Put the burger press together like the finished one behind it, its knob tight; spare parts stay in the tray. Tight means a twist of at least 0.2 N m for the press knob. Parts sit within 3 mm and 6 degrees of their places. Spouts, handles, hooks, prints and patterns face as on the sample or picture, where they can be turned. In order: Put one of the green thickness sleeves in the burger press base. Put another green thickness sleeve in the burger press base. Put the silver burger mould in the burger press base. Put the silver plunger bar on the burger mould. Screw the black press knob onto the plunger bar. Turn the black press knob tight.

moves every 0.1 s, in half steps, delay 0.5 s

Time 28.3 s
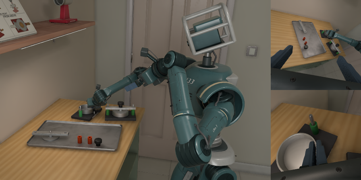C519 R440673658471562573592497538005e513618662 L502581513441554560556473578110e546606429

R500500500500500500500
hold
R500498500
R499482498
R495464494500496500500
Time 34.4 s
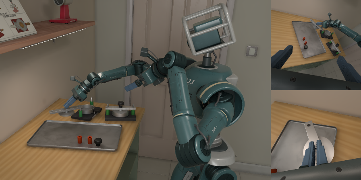C519 R409652607433568469458500591006e509607661 L502581513441554561556473578110e546606429

R539500585500462500500
R538516581501464502500
R534528571501466502500
R528534556500470500500
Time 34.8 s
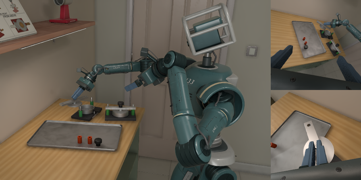C519 R418645627446568450432501574006e522606672 L502581513441554560556473578110e546606429

R519528536500478500500
R511518519500488500500
hold
R501502502
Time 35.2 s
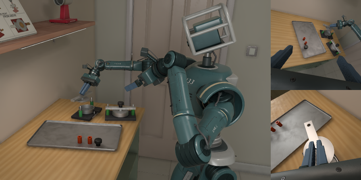C519 R425647643459567438417501556006e523607673 L502581513441554560556473578110e546606429

hold
hold
R500508500501500502500
R500518500
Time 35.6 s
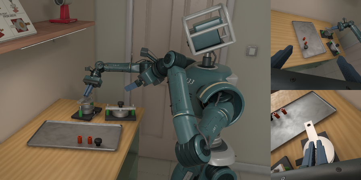C519 R429652650468567433410501544006e520609670 L502581513441554560556473578110e546606429

R500520500
R500518500
R500514500
R501516502
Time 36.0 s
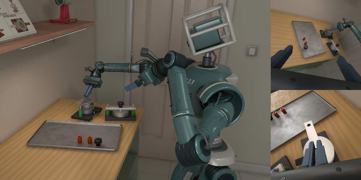C519 R429653650468567433410501544006e520609670 L502581513441554560556473578110e546606429

R501524502
R500530500
R500526497
R502518499
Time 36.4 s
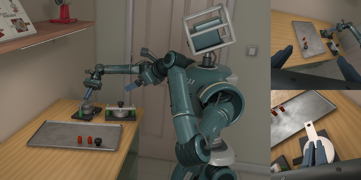C519 R429657650467567433410500544006e520611670 L502581513441554560556473578110e546606429

hold
hold
hold
R500502500502500499540
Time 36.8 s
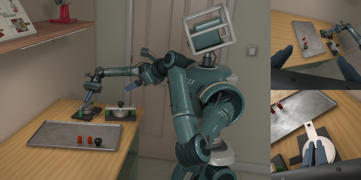C519 R429662650467567433410500544006e519613669 L502581513441554560556473578110e546606429

R500502500502500499540
R500502500500500500540
R500500500500500500532
hold
hold
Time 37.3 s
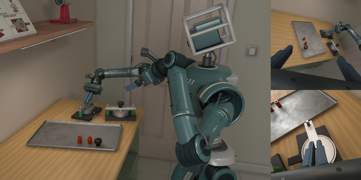C519 R429663650467567433410500544006e519614668 L502581513441554560556473578110e546606429

hold
hold
R501498502
R500484500
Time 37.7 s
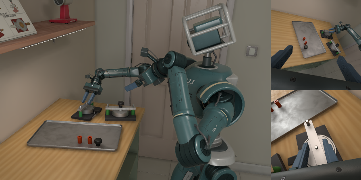C519 R429664650467567434410500544043e519614668 L502581513441554560556473578110e546606429

R501468494502496499500
R511458475508488497500
R521460450515478494500
R527472429520472493500
R529490417520470493500
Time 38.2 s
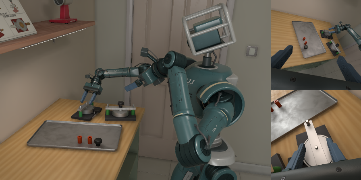C519 R429664650467567434410500544052e519614668 L502581513441554560556473578110e546606429

R532504411520470493500e487486492
R532512411521470495500
R532516411522468496500
R533518412523468498500
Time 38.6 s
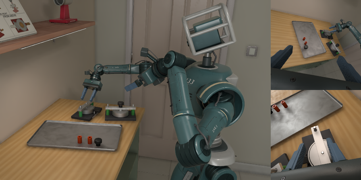C519 R432655643477573436406500534052e519609670 L502581513441554560556473578110e546606429

R531516413522470499500
R531516413522470499500
R528516413521468502500
R527516414521468502500
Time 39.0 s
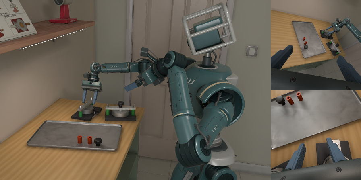C519 R438656626491582443401500515052e517607668 L502581513441554560556473578110e546606429

R530516415522470504500
R530514415521470505500e463494452
R527514414520470508500e461490446
R524514414520470508500
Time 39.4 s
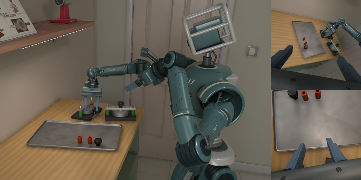C519 R445659608504590457400500492052e511607663 L502581513441554560556473578110e546606429

R525514415519470509500
R527514414520468510500
R523512419518472512500
R519510427515474511500
